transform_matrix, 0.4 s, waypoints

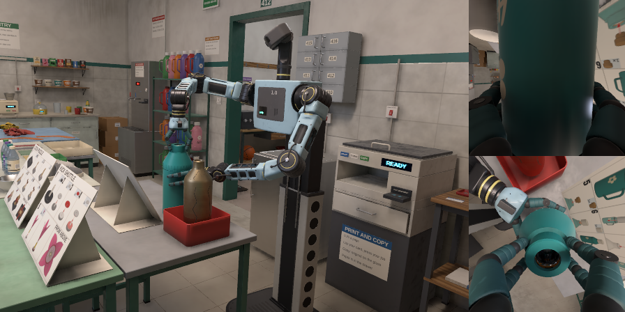R 475 -183 309, 0 0 -100, 94 -34 0, 54, tips 18 -35 131, 19 35 131, -19 37 131, -19 -36 131. L 469 -174 173, 49 -84 -25, 86 50 0, 112, tips 18 69 128, 19 -68 129, -19 -71 127, -19 72 127. Base. Camera 1124 1301 590, -53 -83 -19, -85 53 5
right matrix: 0.337 0.942 -0.003 0.475 0.942 -0.337 -0.002 -0.183 -0.002 -0.002 -1.000 0.309; gripper: 0.054; thumb: 0.018 -0.035 0.131; index: 0.019 0.035 0.131; middle: -0.019 0.037 0.131; ring: -0.019 -0.036 0.131
left matrix: -0.126 0.865 0.487 0.469 0.218 0.503 -0.837 -0.174 -0.968 0.001 -0.251 0.173; gripper: 0.112; thumb: 0.018 0.069 0.128; index: 0.019 -0.068 0.129; middle: -0.019 -0.071 0.127; ring: -0.019 0.072 0.127
base: 0.000 0.000 0.000

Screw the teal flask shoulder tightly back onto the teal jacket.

right matrix: 0.348 0.938 -0.003 0.475 0.938 -0.348 -0.002 -0.183 -0.002 -0.002 -1.000 0.310; gripper: 0.031; thumb: 0.018 -0.011 0.125; index: 0.019 0.000 0.120; middle: -0.019 0.001 0.120; ring: -0.019 -0.001 0.120
left matrix: -0.126 0.864 0.487 0.469 0.216 0.503 -0.837 -0.174 -0.968 0.000 -0.250 0.173; gripper: 0.107; thumb: 0.018 0.039 0.135; index: 0.020 -0.023 0.134; middle: -0.018 -0.037 0.135; ring: -0.018 0.041 0.135
base: 0.000 -0.001 -0.001
